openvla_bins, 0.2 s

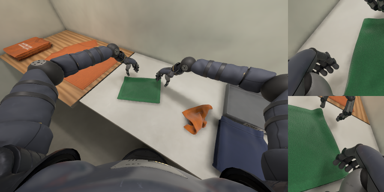R 123 -95 666, -8 61 79, -66 -63 42, 56, tips 15 11 124, 21 82 125, 4 83 125, -12 83 121, -28 85 109. L -86 -177 725, -1 61 79, -77 50 -40, 56, tips 15 -11 124, 21 -83 125, 4 -82 125, -12 -83 122, -27 -85 110. Base. Head 6 54. Camera 566, 0 -58 -81

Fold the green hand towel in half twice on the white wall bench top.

127 138 120 132 115 109 148 128 128 128 128 128 128 128 128 128 128 128 128 128 128 128 141 132 124 130 140 152 149 128 128 128 128 128 128 128 128 128 128 128 128 128 128 128 128 128 128 128 128
